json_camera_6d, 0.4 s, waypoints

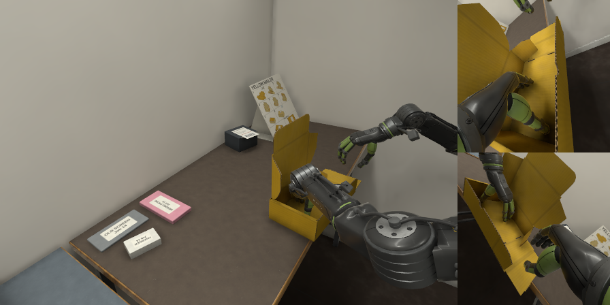R 428 34 944, -19 85 49, -97 -25 6, 42, tips 16 20 124, 21 76 125, 4 79 125, -12 82 121, -28 85 109. L 243 189 870, 5 87 48, -24 48 -85, 96, tips 15 13 123, 21 -105 125, 4 -104 124, -12 -107 121, -28 -104 102. Base. Camera 1396, -4 -88 -46
{"right": {"position": [0.428, 0.034, 0.944], "rotation": [-0.176, 0.461, -0.870, -0.966, -0.253, 0.061], "gripper": 0.042, "thumb": [0.016, 0.020, 0.124], "index": [0.021, 0.076, 0.125], "middle": [0.004, 0.079, 0.125], "ring": [-0.012, 0.082, 0.121], "little": [-0.028, 0.085, 0.109]}, "left": {"position": [0.243, 0.189, 0.870], "rotation": [0.970, 0.076, -0.230, -0.238, 0.479, -0.845], "gripper": 0.096, "thumb": [0.015, 0.013, 0.123], "index": [0.021, -0.105, 0.125], "middle": [0.004, -0.104, 0.124], "ring": [-0.012, -0.107, 0.121], "little": [-0.028, -0.104, 0.102]}, "base": [0.000, 0.000, 0.000]}

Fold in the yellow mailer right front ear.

{"right": {"position": [0.427, 0.034, 0.945], "rotation": [-0.169, 0.455, -0.875, -0.966, -0.251, 0.056], "gripper": 0.055, "thumb": [0.015, 0.011, 0.125], "index": [0.021, 0.082, 0.125], "middle": [0.004, 0.081, 0.125], "ring": [-0.012, 0.083, 0.122], "little": [-0.027, 0.085, 0.109]}, "left": {"position": [0.245, 0.200, 0.872], "rotation": [0.970, 0.068, -0.235, -0.240, 0.450, -0.860], "gripper": 0.096, "thumb": [0.016, 0.012, 0.123], "index": [0.021, -0.106, 0.124], "middle": [0.004, -0.109, 0.126], "ring": [-0.012, -0.107, 0.121], "little": [-0.028, -0.102, 0.103]}, "base": [0.001, 0.000, 0.000]}
